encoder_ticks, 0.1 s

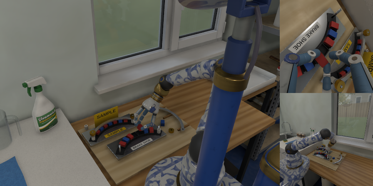R joints 62 63 55 99 -15 51 -30, 500 -42 91, 0 62 -78, 94 26 21, 26, tips 0 -24 146, 13 8 144, -19 13 147. Torso joints 568. Base. Camera -281 491 905, 69 -47 -55, -56 -83 1
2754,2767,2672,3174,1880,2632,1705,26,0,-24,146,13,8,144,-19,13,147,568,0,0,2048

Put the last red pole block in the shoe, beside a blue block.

2751,2777,2664,3171,1877,2627,1700,11,0,-19,144,13,8,144,-14,5,144,568,0,0,2048
